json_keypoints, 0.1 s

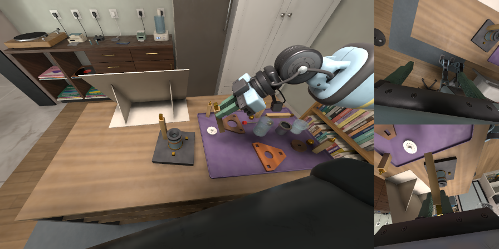R 456 -200 218, 24 60 -77, -95 30 -6, 19. L 329 300 383, 0 0 -100, 0 -100 0, 110. Base. Camera 197 -20 503, 62 -17 -76, -26 -97 0
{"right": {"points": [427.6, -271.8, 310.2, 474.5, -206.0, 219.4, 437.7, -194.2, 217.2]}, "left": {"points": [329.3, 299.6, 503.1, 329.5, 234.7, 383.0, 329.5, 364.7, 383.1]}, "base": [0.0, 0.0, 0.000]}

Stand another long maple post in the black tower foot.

{"right": {"points": [446.6, -243.2, 305.9, 488.2, -161.1, 228.3, 469.3, -154.7, 227.5]}, "left": {"points": [329.3, 299.7, 502.9, 329.5, 234.7, 382.9, 329.5, 364.7, 382.9]}}
